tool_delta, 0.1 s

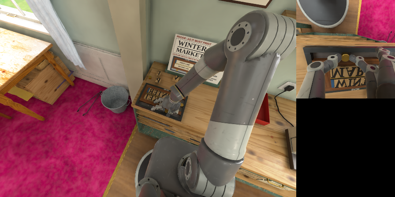R 132 828 374, -11 99 4, -92 -12 37, 20, tips 0 -23 176, 30 97 176, 0 20 178, -30 100 175. Base. Camera 878, 0 87 50, 100 0 0

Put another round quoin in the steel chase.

R500499505500500500485t500513495i500500500m500480492r500500500
